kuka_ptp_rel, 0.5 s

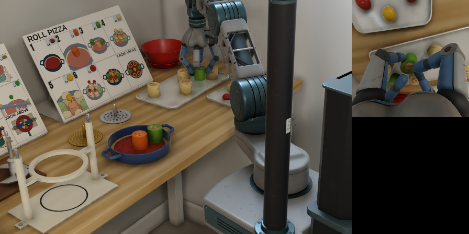R joints 24 1 44 53 2 82 -68, 666 -276 67, 0 -1 -100, 75 67 0, 33, tips 0 -29 158, 21 0 125, 0 23 157, -21 0 125. Torso joints 517. Camera -734 979 812, 70 -57 -44, -65 -76 -5

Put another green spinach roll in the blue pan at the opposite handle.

PTP_REL {A1 -5.63, A2 -0.80, A3 -16.67, A4 16.48, A5 0.90, A6 0.98, A7 11.04}
GRIP(17.6)
